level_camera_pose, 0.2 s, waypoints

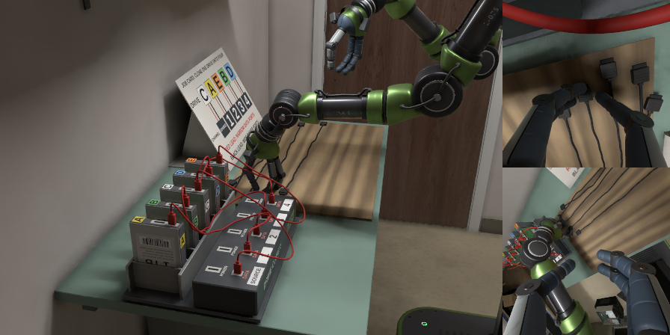R 217 368 1386, -33 93 -19, 70 37 60, 31, tips 0 -25 145, 12 24 147, -12 24 147. L 22 658 1274, 1 100 -6, -83 4 55, 20, tips 0 22 146, 12 -8 147, -12 -21 146. Base. Camera 690, -1 43 90, 100 2 0
R554592596467593481570537560031t500500500i500500500m500500500 L505664568501600494417504555020t500500500i500500500m500500500 B500500500

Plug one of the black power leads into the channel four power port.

R554592596467593481570537560032t500499500i500500501 L505666568501600494417504555020t500499499
